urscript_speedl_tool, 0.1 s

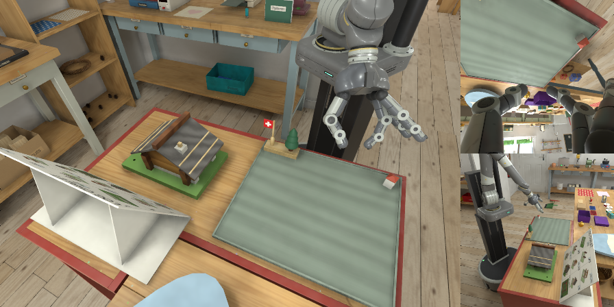R 280 445 467, -2 83 -56, 99 -6 -13, 36, tips 0 -31 176, 30 125 157, 0 28 178, -30 125 157. Camera 633, -4 71 70, 100 5 0

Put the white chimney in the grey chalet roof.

speedl(in_tool([0.000, 0.114, 0.035, -0.42, 0.01, -0.55]), a=5)
rq_move(194)
set_thumb([0.000, 0.000, 0.000])
set_index([0.000, 0.000, 0.000])
set_middle([0.000, 0.000, 0.000])
set_ring([0.000, 0.000, 0.000])
